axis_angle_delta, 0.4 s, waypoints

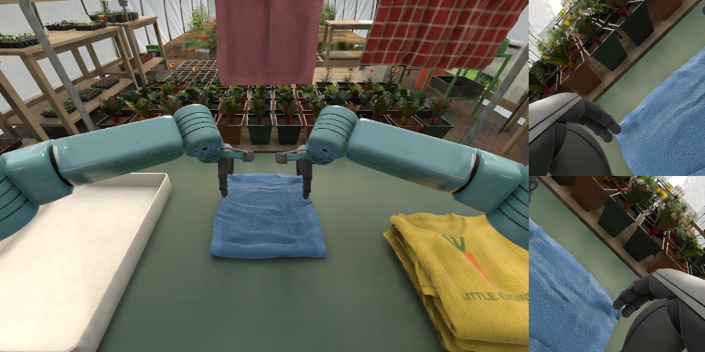R 642 -101 63, -3 0 -100, 100 -1 -3, 74, tips 15 3 125, 21 91 126, 4 91 125. L 647 98 63, -2 0 -100, -100 0 2, 71, tips 15 -4 125, 21 -90 125, 4 -90 125. Base. Head 0 40. Camera 207 0 448, 77 0 -64, 0 -100 0

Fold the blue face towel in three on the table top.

right position: -4.5 0.1 -0.8; rotation: 0.12 0.99 0.08 1.2; gripper: 8.1; thumb: 0.0 -0.4 0.0; index: 0.0 0.3 0.0; middle: 0.0 0.3 0.0
left position: -4.3 -0.2 -0.8; rotation: 0.31 0.95 0.01 1.6; gripper: 7.5; thumb: 0.0 0.3 0.0; index: 0.0 -0.1 0.0; middle: 0.0 -0.2 0.0
